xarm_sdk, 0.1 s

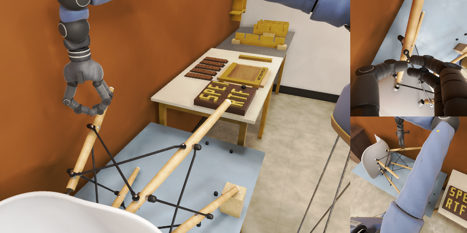R 906 -240 451, -2 0 -100, -100 -3 2, 0, tips 0 -13 159, 15 12 161, -15 8 159. Base. Camera 686 528 889, -5 -86 -51, -100 6 0
arm.set_servo_cartesian([905.6, -239.9, 450.7, 179.1, 0.3, -88.5])
arm.set_gripper_position(2)
arm.move_thumb(0.0, -13.3, 159.0)
arm.move_index(15.2, 11.6, 160.7)
arm.move_middle(-15.2, 7.5, 159.1)
base.move(0.0, 0.0, 0.0)

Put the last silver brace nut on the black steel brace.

arm.set_servo_cartesian([909.5, -239.3, 439.9, 179.7, 0.1, -88.5])
arm.set_gripper_position(1)
arm.move_thumb(0.0, -10.4, 157.4)
arm.move_index(15.2, 7.2, 158.2)
arm.move_middle(-15.2, 7.9, 159.2)
base.move(0.1, 0.1, 0.0)
